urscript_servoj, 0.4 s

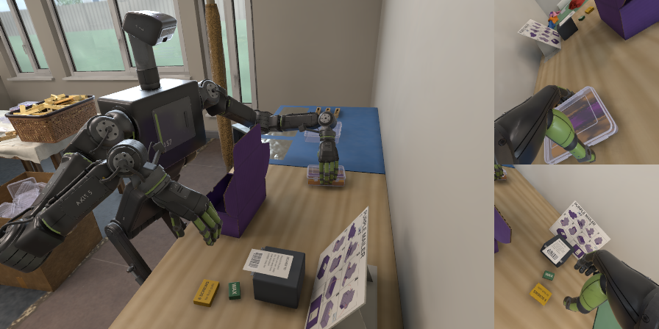R joints 30 62 -8 131 72 -89 20, 398 -270 220, 0 0 -100, 91 42 0, 59, tips 15 10 124, 21 85 125, 4 84 125, -12 85 122, -27 87 109. L joints 23 50 -6 76 84 -88 -73, 451 409 29, -1 0 -100, -38 93 0, 96, tips 15 17 120, 21 -107 124, 4 -100 125, -13 -102 121, -28 -101 104. Torso joints 419. Base. Camera 806 -641 658, -50 73 -46, 84 53 -8
servoj([0.5153, 1.0847, -0.1447, 2.2813, 1.2496, -1.5525, 0.3438]) # right
rq_move(97) # right
set_thumb([0.015, 0.010, 0.124]) # right
set_index([0.021, 0.085, 0.125]) # right
set_middle([0.004, 0.084, 0.125]) # right
set_ring([-0.012, 0.085, 0.122]) # right
set_little([-0.027, 0.087, 0.109]) # right
servoj([0.3943, 0.8707, -0.1079, 1.3182, 1.4705, -1.5381, -1.2689]) # left
rq_move(0) # left
set_thumb([0.015, 0.017, 0.120]) # left
set_index([0.021, -0.107, 0.124]) # left
set_middle([0.004, -0.100, 0.125]) # left
set_ring([-0.013, -0.102, 0.121]) # left
set_little([-0.028, -0.101, 0.104]) # left
set_torso([0.419])
set_base([0.000, 0.000, 0.0000])

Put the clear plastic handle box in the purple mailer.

servoj([0.5167, 1.0840, -0.1458, 2.2812, 1.2492, -1.5533, 0.3442]) # right
rq_move(96) # right
servoj([0.3938, 0.8706, -0.1076, 1.3165, 1.4701, -1.5379, -1.2707]) # left
rq_move(23) # left
set_thumb([0.015, 0.008, 0.123]) # left
set_index([0.021, -0.100, 0.126]) # left
set_middle([0.004, -0.096, 0.125]) # left
set_ring([-0.013, -0.097, 0.122]) # left
set_little([-0.028, -0.105, 0.102]) # left
set_base([0.000, 0.000, -0.0001])
